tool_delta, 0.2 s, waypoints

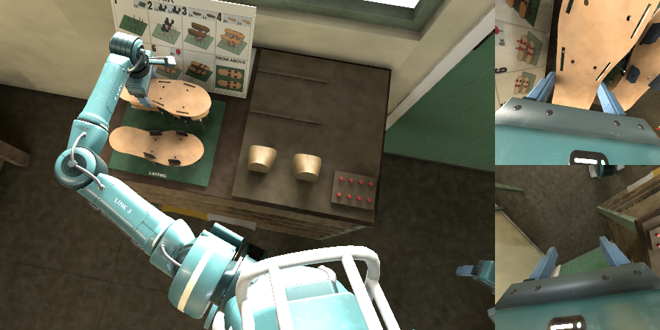R 560 913 -44, 1 100 -1, -88 1 48, 80. L -277 950 475, 0 100 0, -12 0 -99, 78. Base. Camera 1951, 0 97 26, 100 0 0

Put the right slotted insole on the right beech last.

R500500500 L501500501500500500490 B500500500
